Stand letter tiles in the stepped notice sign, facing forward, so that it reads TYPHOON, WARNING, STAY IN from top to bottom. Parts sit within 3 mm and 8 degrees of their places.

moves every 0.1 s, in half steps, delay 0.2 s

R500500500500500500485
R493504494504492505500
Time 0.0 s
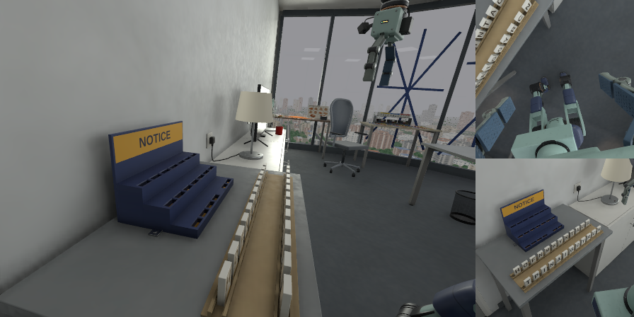C516 R606485416500600499574501567138e647403340

R485508487509478511470
R471516469511470515500
R453528453512468517474
R437536440513468516500
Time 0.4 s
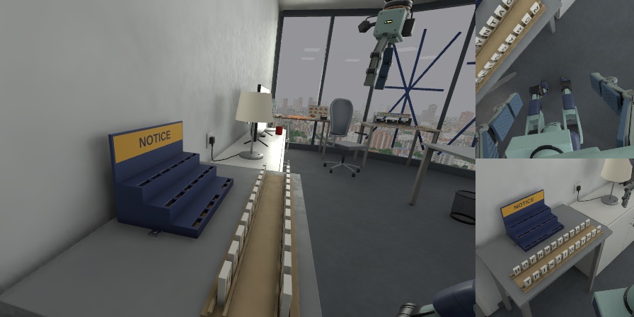C516 R603487413493600504564502577108e657403338

R431538432513468516474
R430540430512468517500
R430540428510468518476
R430542428512468517500e524506509
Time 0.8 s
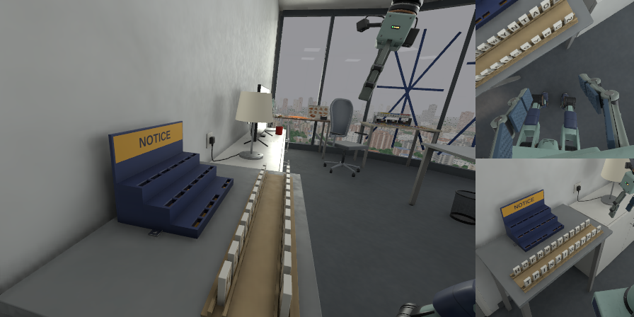C516 R588495399479597511544499590076e669405337

R430540428512468517475e515504513
R433538431512468517500
R437536436512468517475
R450528450512468517500
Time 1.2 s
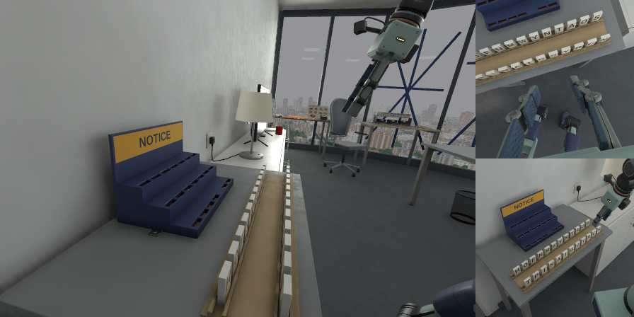C516 R573504383465593513521494598045e671406339

R466518467510468518500
R484510483508476514500
hold
hold
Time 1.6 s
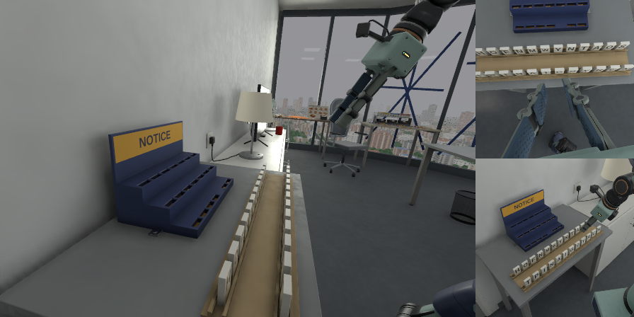C516 R565509375452587511500487599031e672406342

hold
hold
B500500501
B503499508
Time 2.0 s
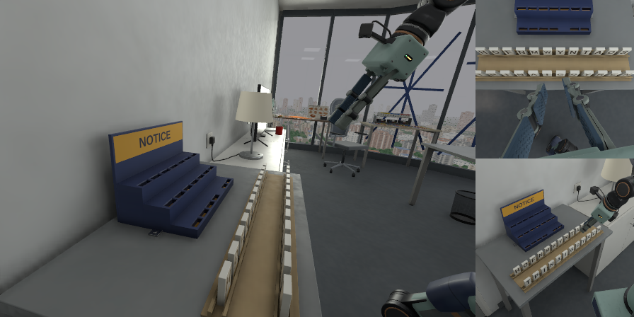C516 R565509375451587511500487599031e672407342

B509496520
R498500501 B515494533
B520492545
B524491555
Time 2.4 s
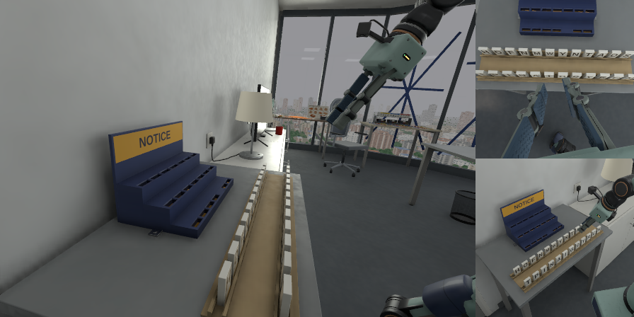C516 R561509373451587509494487599031e670407346

B528490564
B531489570
B532488573
B533488575
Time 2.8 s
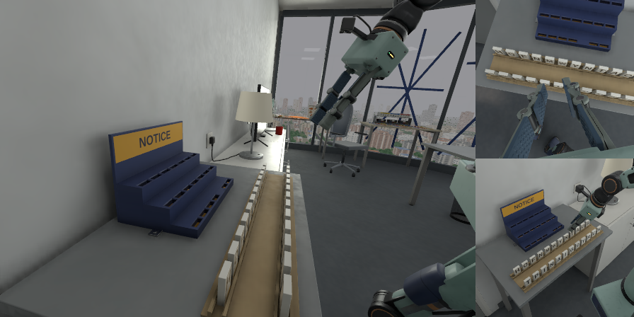C516 R549509367450587499476487596031e661407361

B532489573
B531489570
B529489565
B525491556
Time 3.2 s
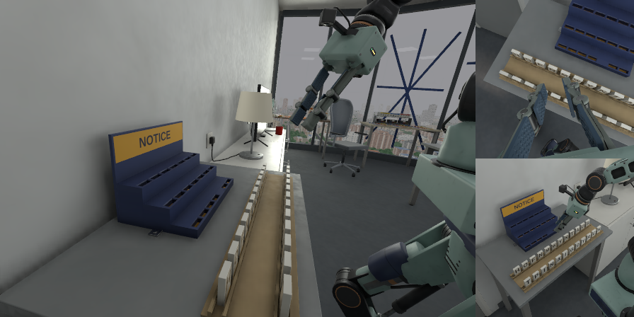C516 R536509357452587488455487588031e647406376

B520493546
B514495534
B509496521
B504498509
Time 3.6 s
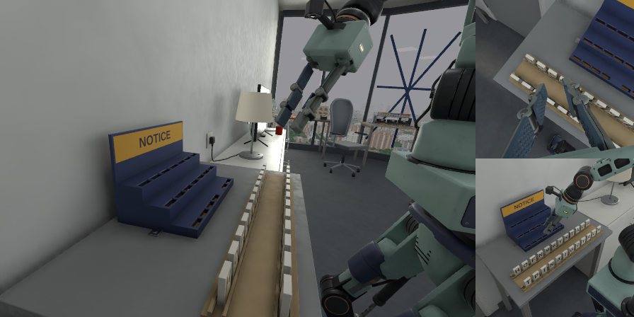C516 R529509349454587481443487581031e636406383

hold
hold
B500500500
Re503498486
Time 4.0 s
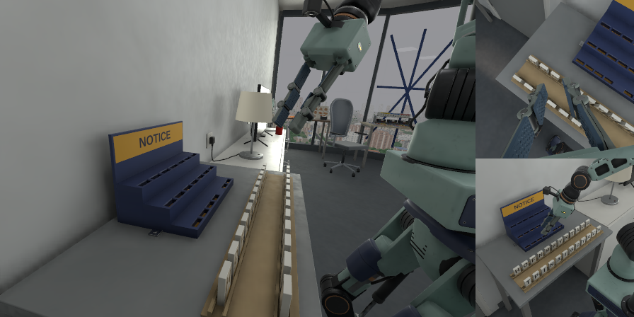C516 R529509348454587481441487580031e635407384

Re504494474
Re504494470
Re504494470
Re504496470
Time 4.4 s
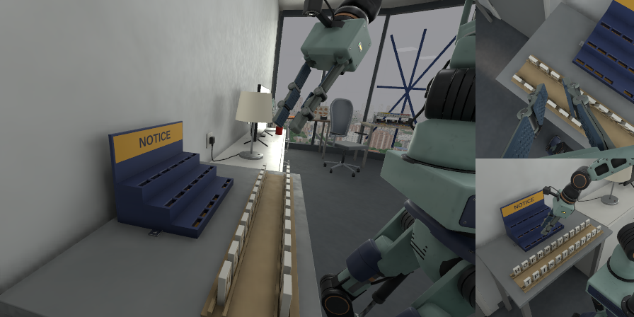C516 R529509348454587480441487580031e636406380

Re502496471
R501500502e503496472
R500500500e500496476
R500506489503494497500e487496480
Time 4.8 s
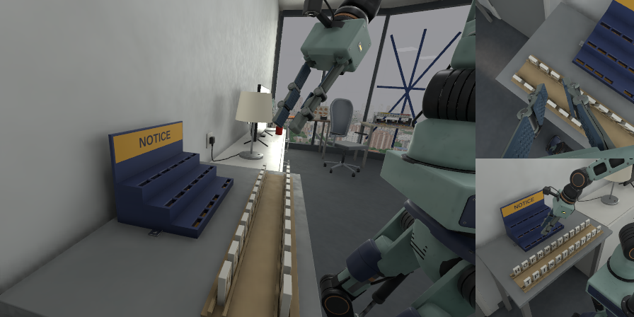C516 R529509348454587480441487580031e636405373

R498514475508488492500e469494483
R495526454510482489500
R493540433510480489500
R492552421511478486500
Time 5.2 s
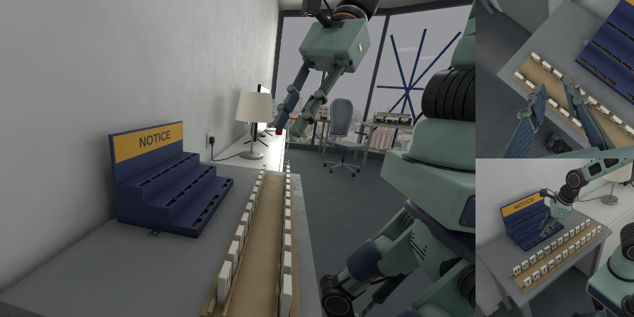C516 R529512342460590481434486574031e630403369

R493558418513476485500
R494564422513474485500
R494568426513474485500
R494576431513472485500
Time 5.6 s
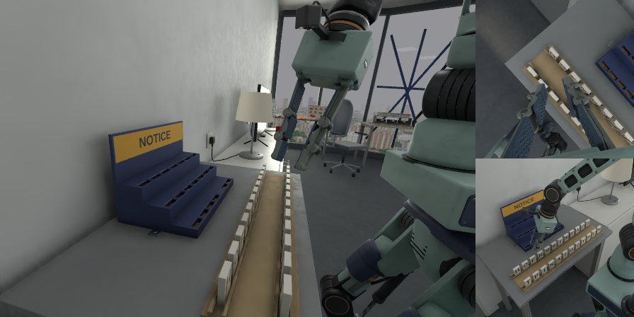C516 R527524325473595485421487560031e610403358

R495584439513472485500
R497588453511474486500
R498588466511476486500
R498572481511478486500
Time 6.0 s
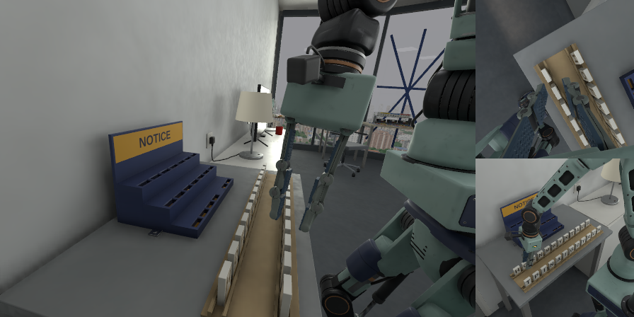C516 R526543312488599491409492541031e589410344

R500556491510478489500
R501536497509482490500
R500520500508486492500
R500508500505492496500
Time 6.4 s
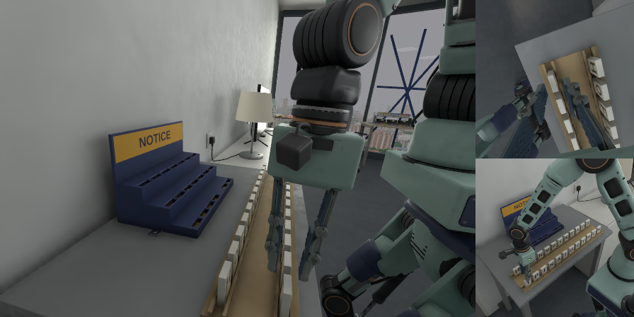C516 R526555309498600498403499526031e577418336

hold
hold
hold
R503516501
R504532500
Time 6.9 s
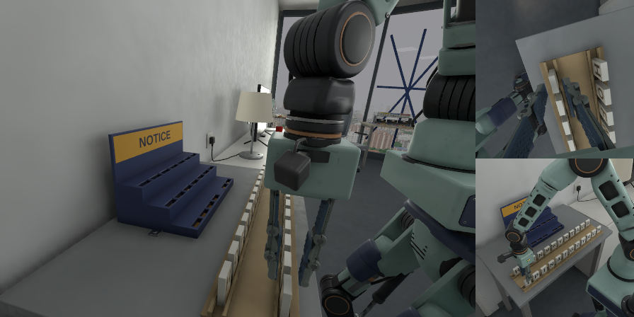C516 R526556309500600500402500522031e575419335

R502538499
R500534500e485516485
R500526500e488514488
R502518499e492508492
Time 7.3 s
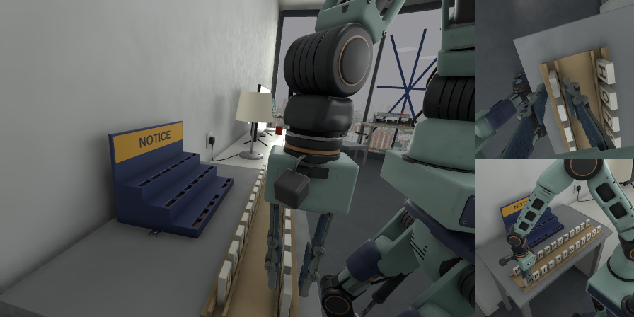C516 R526563309500600500403500522031e571422332

R500508500e497504497
hold
R500500500500498500469
hold
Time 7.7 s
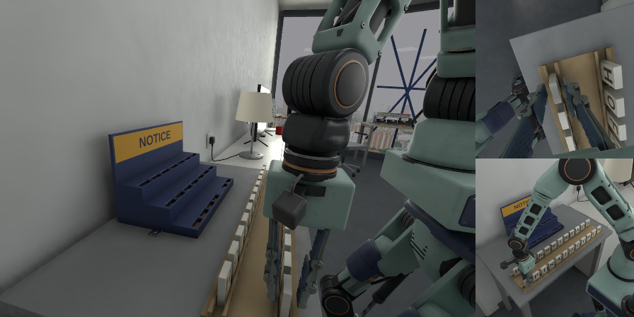C516 R527566309500600500403500522031e570424331

hold
hold
hold
hold
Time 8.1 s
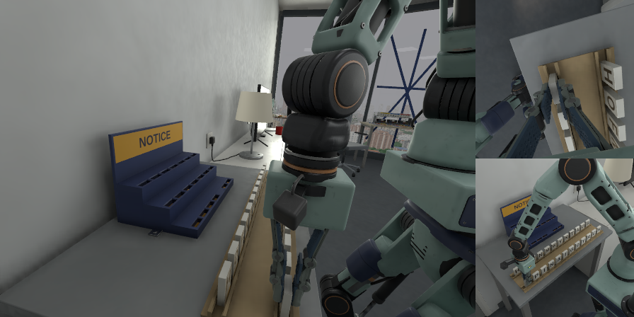C516 R527566309500600500402500522012e570424331

hold
hold
R500476500
R500448500
R500424500
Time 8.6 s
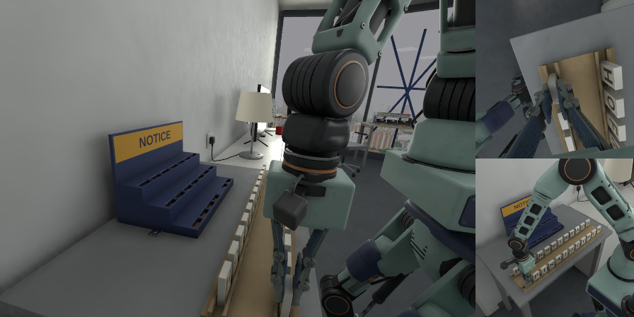C516 R527566309500600500402500522011e571423332

R495412504
R477420517
R456438534
R434452548
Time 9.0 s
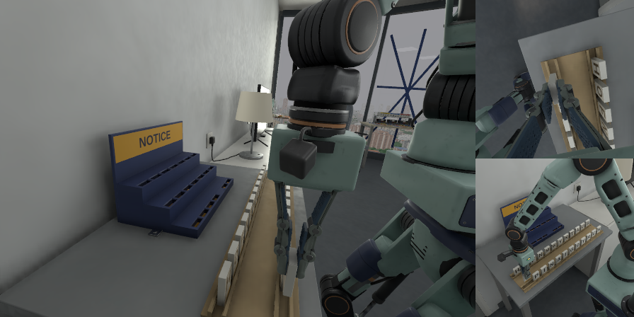C516 R526549309499600500402499521011e580415338

R423458558
R420464561500502500500
R414468563e467514514
R417472565e464520511
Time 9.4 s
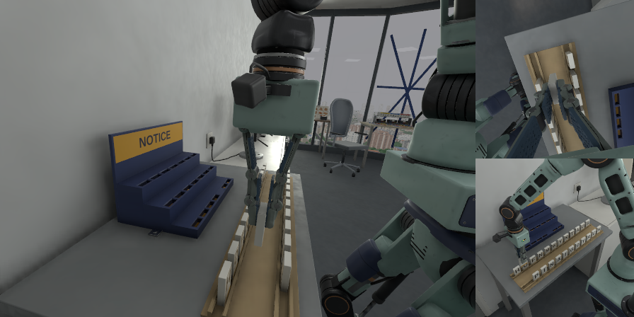C516 R511538320500600500402500522011e576416344

R416474563
R415476565
R414478563
R414480563
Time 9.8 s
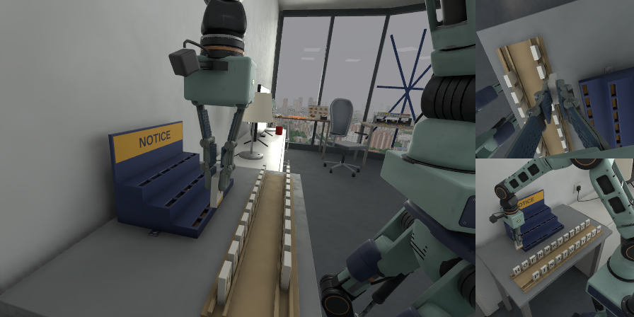C516 R493532334501600500402501522011e567421348

R414480563
R415484565
R414488563503500501500
R412494564
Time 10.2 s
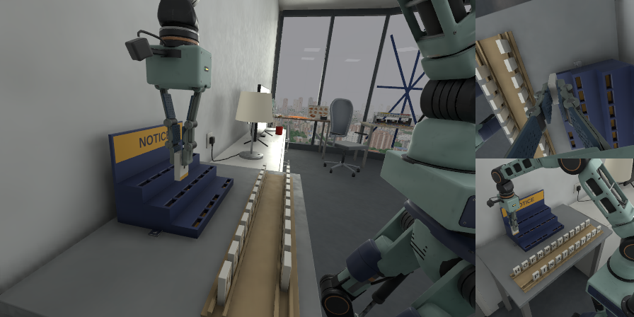C516 R474527348501600499402501522011e555431354

R415500561
R432508549
R450516535
R472518516
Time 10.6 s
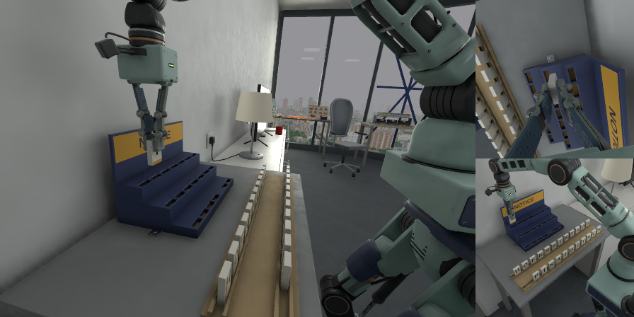C516 R456526362501600500402501522011e541449360

R490514507
R498508501500500500500
hold
hold
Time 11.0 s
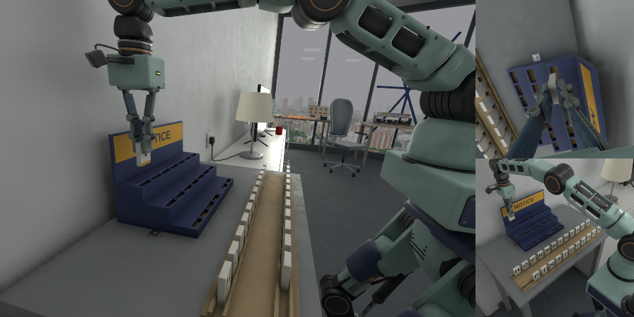C516 R451530365500600500402500522011e538455362

hold
R499518498
R498538496
R498548496
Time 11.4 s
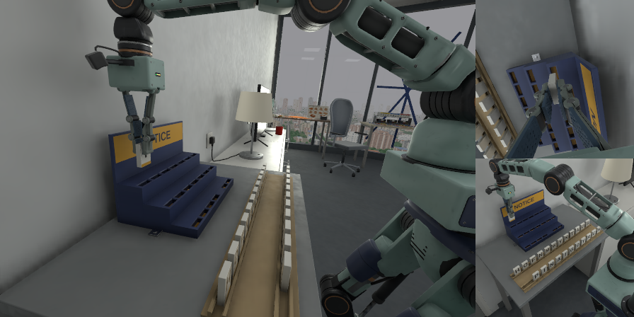C516 R451530365501600500402501522011e537456362

R499546498
R500538500
R500530500
R500522500
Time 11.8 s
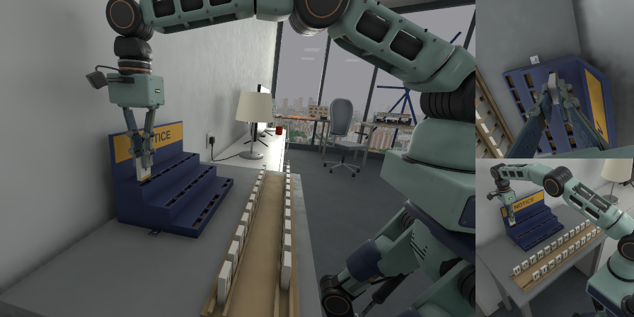C516 R450540365501600500402501522011e536458362

R500514500
R500506500
hold
hold
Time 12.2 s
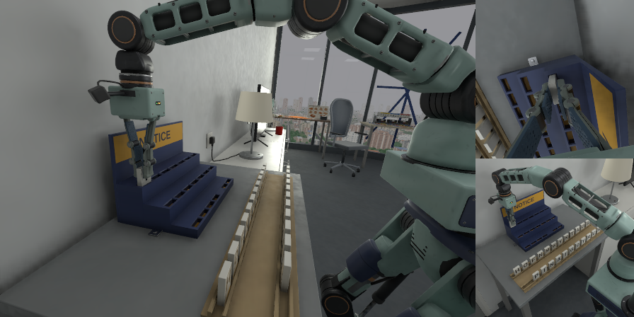C516 R450544365501600500402501522011e536459362

R500502500500500500519
hold
hold
hold
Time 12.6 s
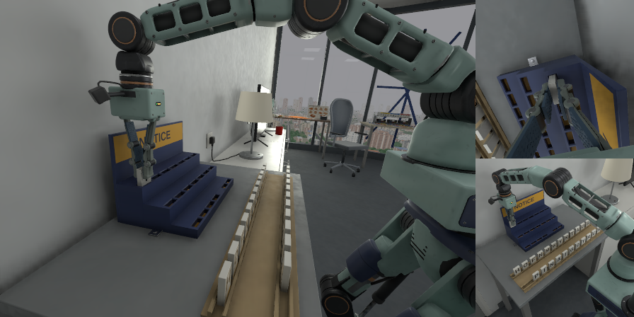C516 R450545365501600500402501522019e536459362

hold
hold
R500486500
R500464500
R509444505
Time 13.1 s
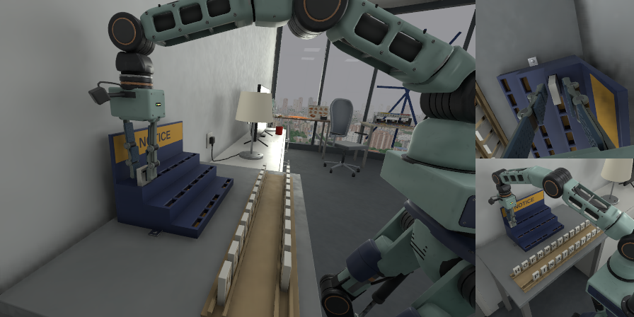C516 R450545365501600500402501522030e536459362

R524438511
R550446520e543418499
R578470529e561400500
R594492535e568402505
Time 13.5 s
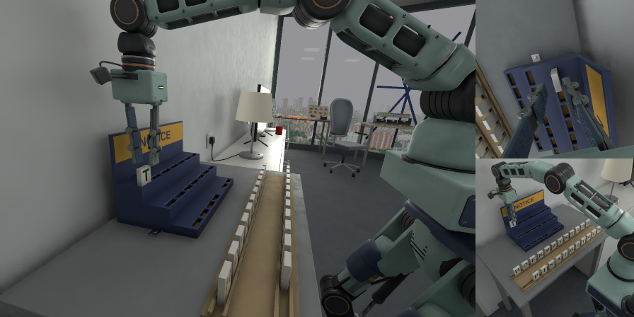C516 R454533366500600500402500522030e542447362

R600510539e566420511
R600522539499500498500e560436513
R598530536
R596534535
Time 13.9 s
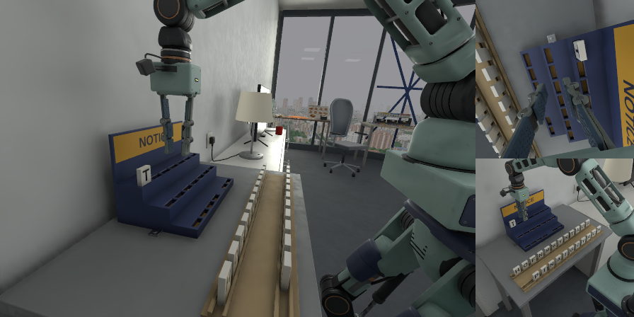C516 R474532374500600500402500522030e557428364

R597540537498500496500
R594542535
R591544534
R591548534
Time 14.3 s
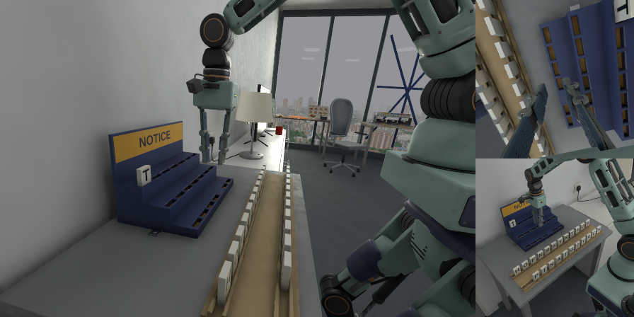C516 R495540382500600499402501522030e566420367

R586548532499502498500
R573546527
R557544521
R533534512
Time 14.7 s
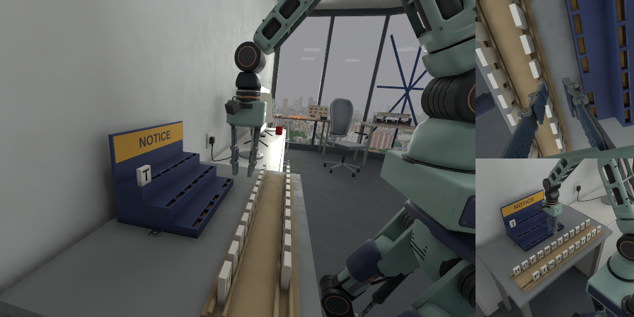C516 R514551389501600498403501523030e571417372

R516524506
R503512503
hold
R499500498
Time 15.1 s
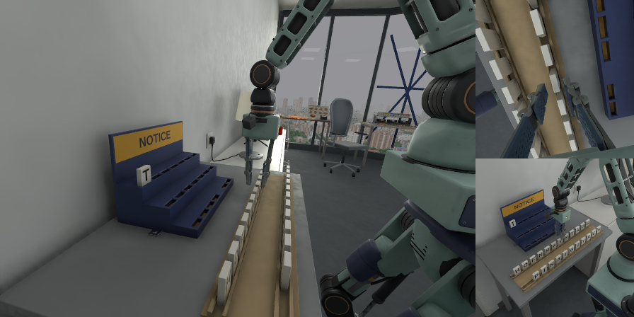C516 R520557392501600498403501523030e570418374

hold
hold
R499514498
R497528497
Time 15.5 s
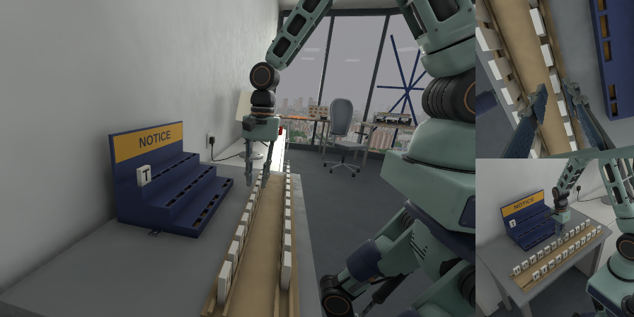C516 R520557392501600499403502523030e570418373

R497534497
R499532498e476516500
R500524500
R500516500
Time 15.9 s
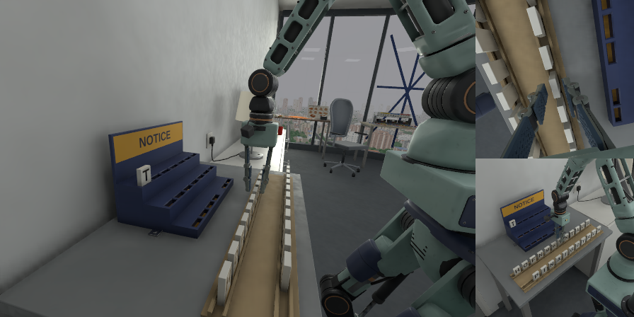C516 R520563391501600498403502523030e565422374

hold
hold
R500500500500500500470
hold
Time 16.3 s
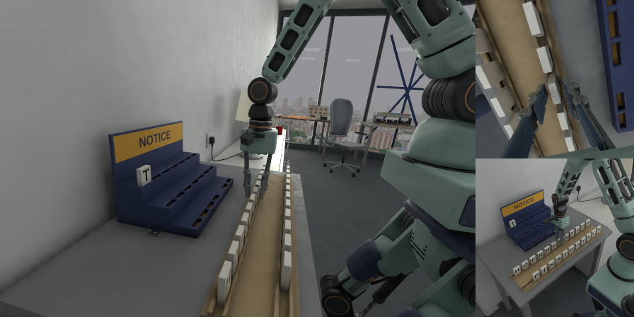C516 R520566391501600498403502523030e564423374

R500500500
hold
hold
hold
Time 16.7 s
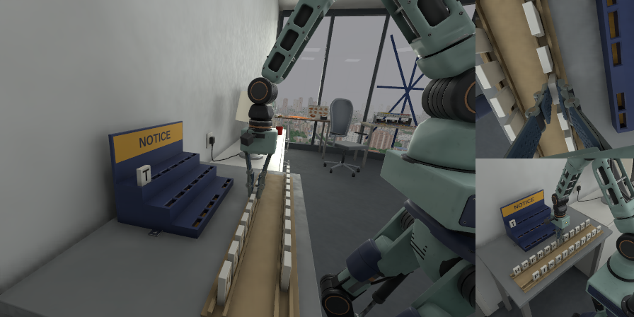C516 R520566391501600498403502523011e564423374

hold
hold
R500476500
R500450500
R500426500
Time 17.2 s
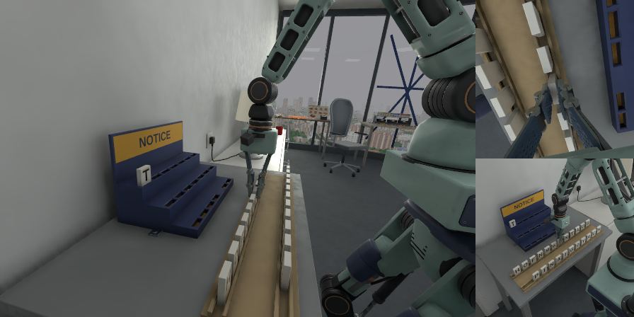C516 R520566391501600498403502523011e565422374

R496418500
R476428495
R451444488
R423456483
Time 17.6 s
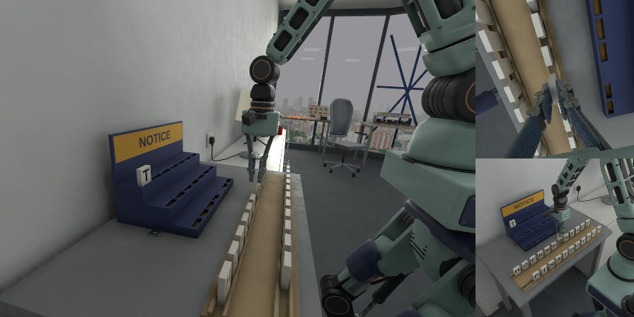C516 R519550391501600499403501523011e575415371

R408460479
R404464479
R402466480
R399468478e449538487
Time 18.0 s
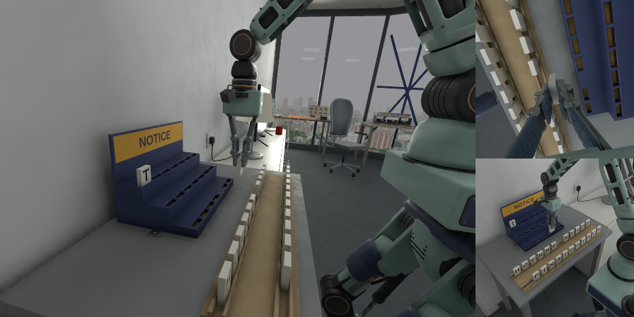C516 R502539387502600499403502523011e568419369

R398470477
R398472477
R399474478
R396478477
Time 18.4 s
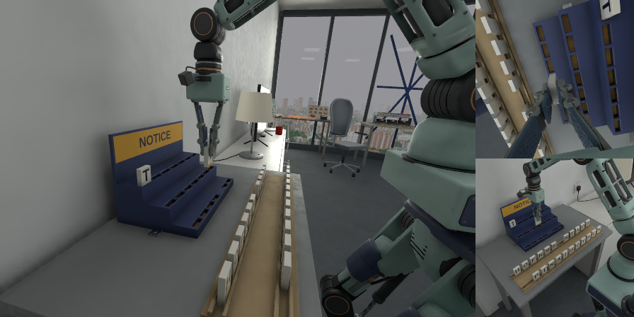C516 R480532382502600498403503523011e556429367

R401482478
R418490481
R437500486
R465508494
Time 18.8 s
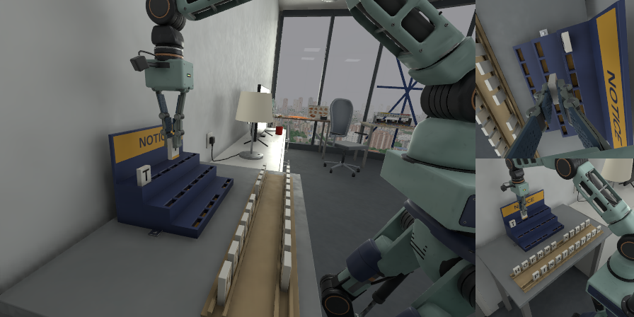C516 R459528377503600498403503523011e542447367

R487510499
R498506501
hold
hold
